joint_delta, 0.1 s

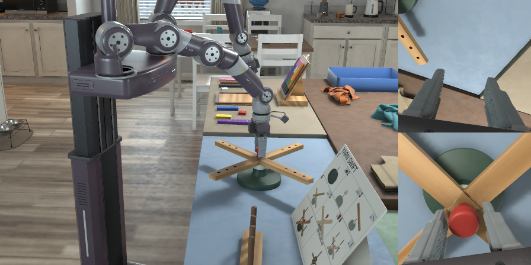R joints -39 89 10 35 -1 45 -164, 471 146 125, 1 0 -100, 41 -91 1, 48. L joints 30 18 41 106 3 -4 -4, 387 379 309, 27 16 -95, -50 87 0, 54. Torso joints 930. Base. Camera 784 -1507 808, -30 89 -34, 95 32 0

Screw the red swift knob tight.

R501498501502501499472500 B500500500
